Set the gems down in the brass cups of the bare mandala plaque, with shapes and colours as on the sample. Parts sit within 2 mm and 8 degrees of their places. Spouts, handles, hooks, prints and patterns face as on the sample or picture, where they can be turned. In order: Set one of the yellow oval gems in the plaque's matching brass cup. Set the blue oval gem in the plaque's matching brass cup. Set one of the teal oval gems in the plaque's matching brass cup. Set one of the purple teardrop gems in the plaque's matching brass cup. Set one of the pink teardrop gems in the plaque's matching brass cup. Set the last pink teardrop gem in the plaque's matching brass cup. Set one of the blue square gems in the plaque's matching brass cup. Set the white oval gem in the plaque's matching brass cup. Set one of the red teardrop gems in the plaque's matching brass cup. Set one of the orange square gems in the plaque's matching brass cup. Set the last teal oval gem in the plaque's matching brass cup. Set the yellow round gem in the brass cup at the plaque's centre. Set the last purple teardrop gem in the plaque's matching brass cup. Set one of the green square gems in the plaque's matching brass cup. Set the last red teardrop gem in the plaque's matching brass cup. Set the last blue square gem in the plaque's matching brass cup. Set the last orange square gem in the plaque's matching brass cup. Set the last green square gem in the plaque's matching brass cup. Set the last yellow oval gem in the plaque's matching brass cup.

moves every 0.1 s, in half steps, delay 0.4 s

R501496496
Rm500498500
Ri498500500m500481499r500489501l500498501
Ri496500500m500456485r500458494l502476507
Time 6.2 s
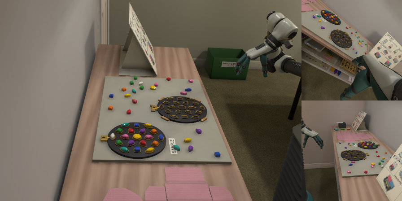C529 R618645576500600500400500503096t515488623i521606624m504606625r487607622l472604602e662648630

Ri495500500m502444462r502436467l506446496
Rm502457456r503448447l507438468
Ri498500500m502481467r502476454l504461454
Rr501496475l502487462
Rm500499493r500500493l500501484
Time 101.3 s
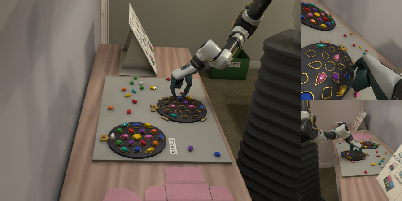C529 R541667566500600499400500497013t515527624i515567625m507543574r491540566l479539559e617606628

R406494580502556500500
R413494573500552500500
R427494563500544500500
R447496547502534500500
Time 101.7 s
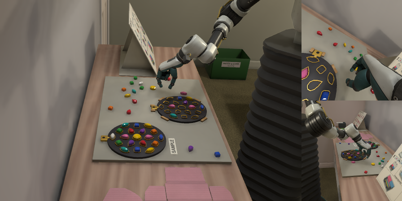C529 R525665580500600499404500529013t515527624i515567625m507543574r491540566l479539560e599595633

R466496530502522500500
R482498516502514500500
R491496509
R497498504
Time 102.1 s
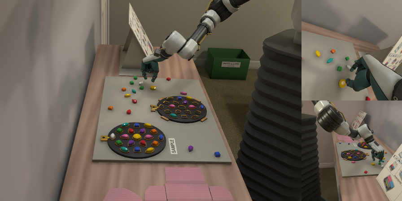C529 R507665595500600499420501560013t515527624i515567625m507543574r491540566l479539560e586590631

R498496500
hold
hold
hold
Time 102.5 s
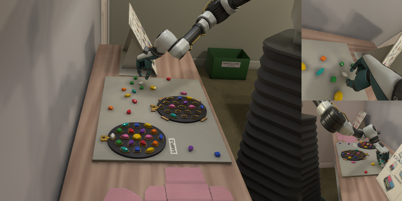C529 R502665600500600500428500569013t515527624i515567625m507543574r491540566l479539560e584592628

R495512495500496500500
R489526492500494500500
R489536492500494500500
R493534495
R496524497500498502500
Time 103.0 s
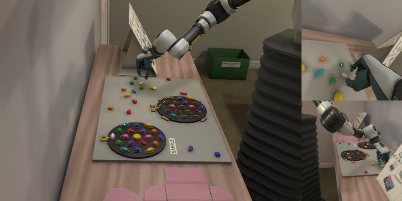C529 R502665600500600500428500569013t515527624i515567625m507543574r491540566l479539560e584592628

R500512498t500504500i500495500
hold
Rt500504500i501495500
Rt500504500i501493500
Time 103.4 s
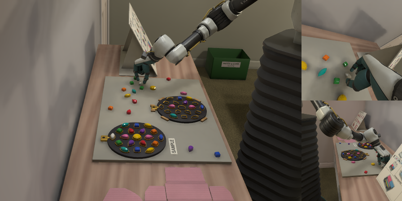C529 R500671600501600500425500566013t515527624i515567625m507543574r491540566l479539560e586599622

Rt500504500
Rt500504500i501492499
Rt500504500i501491499
Rt500501500i501495499
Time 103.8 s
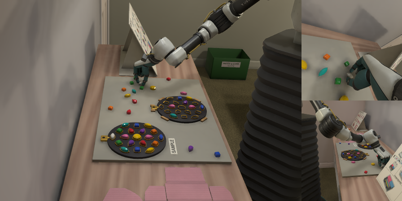C529 R500673600500600500425500566008t515531624i515564626m507543574r491540566l479539560e587601621

Rt500504499i501492498m500500498r499500498l500500499
Rt500504498m500500497r500500497l500500497
Rt500507498i501492498m500500497
R502490498m500500497r500500497
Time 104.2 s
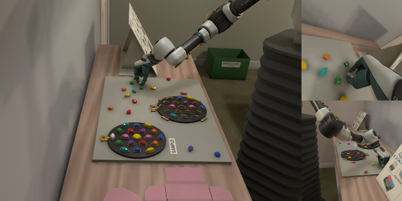C529 R500673600499600500425499566003t515534625i515560626m507543574r491540566l479539560e587601621

R503480494500498498500m500500497l500501498
R509464479500492500500
R518456456500482500500t501506499r500501498
R533464420500468500500
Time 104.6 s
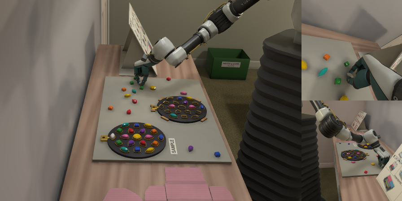C529 R500673600499600500425499566002t515534624i515559626m507543571r490540563l479539557e587601621

R545478387500456500500
R554490368500448500500
R554496366500446500500
R555498364500446500500
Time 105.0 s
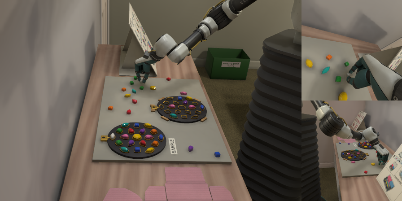C529 R501668596500600500421500562002t515534625i516559626m507543569r490540561l478540555e586597625

R552500368500448500500
R545500387500454500500
R536504410500462500500
R524510441500476500500
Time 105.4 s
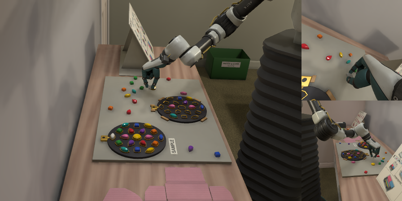C529 R511665573500600500406500533002t515533625i516558626m507543569r490541560l478540555e595607618

R515514464498486500500
R508512485
R503506494
hold
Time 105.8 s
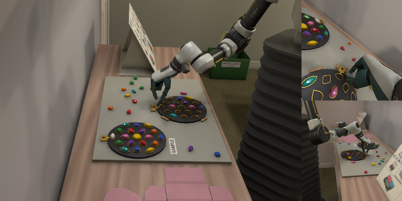C529 R520666550500600501400500502002t515533625i516558626m507543569r490541560l478540555e605619603

hold
R502498498
hold
hold
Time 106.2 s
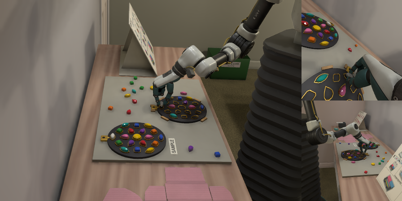C529 R521668545500600500400500496002t515533625i516558626m507543569r490541560l478540555e607621599

hold
hold
R500498500
hold
R502498500
hold
Rt502507498i501494498m500501499
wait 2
